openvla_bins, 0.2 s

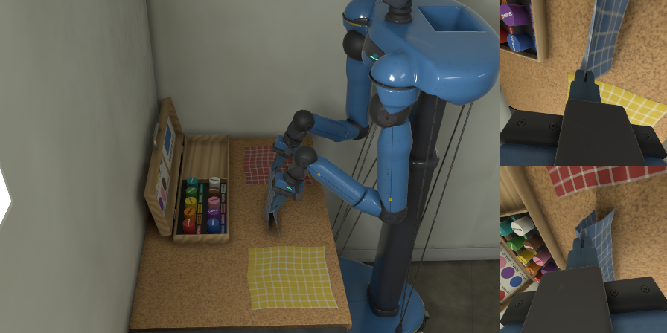R 94 1 2003, -41 72 56, 91 35 21, 2. L 85 132 1828, -40 72 56, 91 35 21, 2. Base. Camera 2154, 1 -80 -60

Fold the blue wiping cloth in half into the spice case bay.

113 111 127 129 120 138 0 113 111 127 129 119 139 0 128 128 128
